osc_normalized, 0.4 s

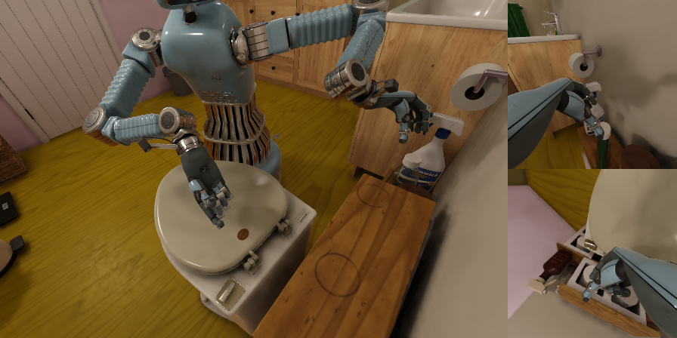R 674 212 161, 67 69 27, 19 20 -96, 16, tips 17 61 127, 16 117 128, 6 70 81, -9 63 71, -21 61 63. L 342 636 190, 39 42 -82, 74 -67 2, 64, tips 16 -49 128, 25 -130 128, 7 -129 128, -11 -130 122, -28 -133 106. Camera 927 392 550, -70 -24 -68, -26 96 -7

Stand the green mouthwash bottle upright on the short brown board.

[0.000, 0.001, 0.000, 0.000, 0.000, 0.000, 0.73, 0.000, 0.000, 0.000, 0.000, 0.000, 0.000, 0.000, 0.000, 0.000, 0.000, 0.000, 0.000, 0.000, 0.000, 0.000, -0.005, 0.055, -0.160, 0.092, 0.058, 0.013, -0.19, 0.000, 0.000, 0.000, 0.000, 0.000, 0.000, 0.000, 0.000, 0.000, 0.000, 0.000, 0.000, 0.000, 0.000, 0.000]
